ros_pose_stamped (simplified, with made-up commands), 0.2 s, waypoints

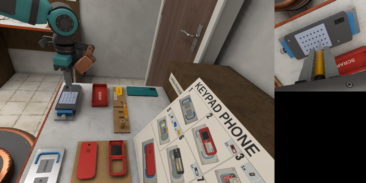R 413 201 103, 0 0 -100, 1 100 0, 14. Camera 628 -303 450, 8 82 -57, 99 1 15
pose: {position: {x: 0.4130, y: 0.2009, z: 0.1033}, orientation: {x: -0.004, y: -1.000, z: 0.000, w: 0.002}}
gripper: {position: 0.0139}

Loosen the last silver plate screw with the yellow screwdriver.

pose: {position: {x: 0.4181, y: 0.2186, z: 0.1032}, orientation: {x: -0.313, y: -0.950, z: -0.001, w: 0.002}}
gripper: {position: 0.0004}
